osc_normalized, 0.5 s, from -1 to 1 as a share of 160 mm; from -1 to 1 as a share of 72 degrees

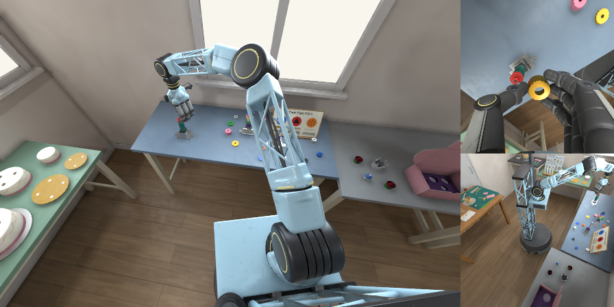R 798 377 1010, -4 -4 -100, -80 -60 6, 38, tips 0 -28 175, 30 20 176, 0 34 179, -30 20 176. Base. Camera 12 196 1687, 58 -7 -81, -11 -99 0

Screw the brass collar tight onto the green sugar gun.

[0.144, 0.251, 0.022, -0.006, -0.002, 0.080, 0.69, 0.000, 0.012, -0.002, 0.000, -0.011, -0.001, 0.000, -0.007, -0.005, 0.000, -0.011, -0.001, 0.000, 0.000, 0.000]
